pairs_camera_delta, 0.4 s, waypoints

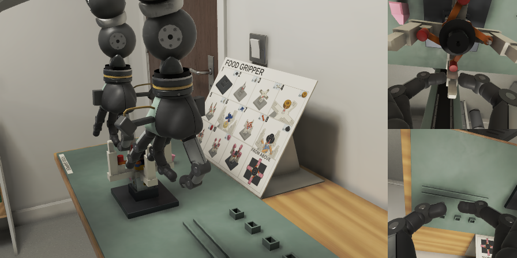R -24 86 673, 4 95 32, -66 -21 72, 14, tips 0 -17 129, 23 102 129, 0 15 131, -23 102 129. L -164 42 928, -3 96 27, 47 25 -85, 14, tips 0 17 129, 23 -102 130, 0 -15 131, -23 -102 130. Base. Camera 479, -4 -95 -32

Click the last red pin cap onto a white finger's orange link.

R: position x=+0 y=+0 z=+0 grip=+1 thumb thumb_x=+0 thumb_y=+0 thumb_z=+0 index index_x=+0 index_y=+0 index_z=+0 middle middle_x=+0 middle_y=+0 middle_z=+0 ring ring_x=+0 ring_y=+0 ring_z=+0 | L: position x=-2 y=-40 z=+13 rotation rx=+1.0 ry=-5.4 rz=-2.4 grip=+8 thumb thumb_x=+0 thumb_y=+4 thumb_z=+0 index index_x=+0 index_y=-1 index_z=-1 middle middle_x=+0 middle_y=-4 middle_z=+0 ring ring_x=+0 ring_y=+0 ring_z=+1 | base forward=+0 left=+0 turn_left=+0.0
